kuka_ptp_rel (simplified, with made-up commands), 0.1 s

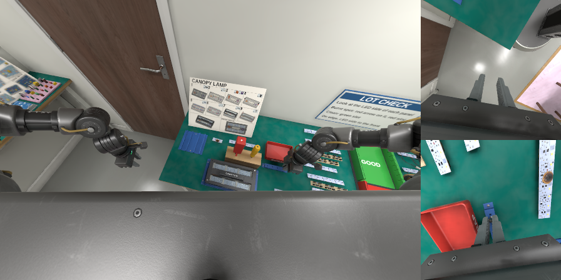R joints 70 57 -123 106 -43 -23 57, 348 -406 46, 0 0 -100, -97 25 0, 8. L joints 80 55 -118 124 -61 -24 -116, 352 349 141, 0 0 -100, -100 -1 0, 27. Torso joints 864. Base. Camera 116 -1 781, 48 0 -88, 0 -100 0

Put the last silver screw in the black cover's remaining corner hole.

R: PTP_REL {A1 0.64, A2 -0.19, A3 -0.07, A4 3.94, A5 -1.91, A6 -2.23, A7 3.63}
R: GRIP(0.0)
L: PTP_REL {A1 -0.04, A2 -0.05, A3 0.00, A4 -0.08, A5 0.03, A6 0.01, A7 -0.04}
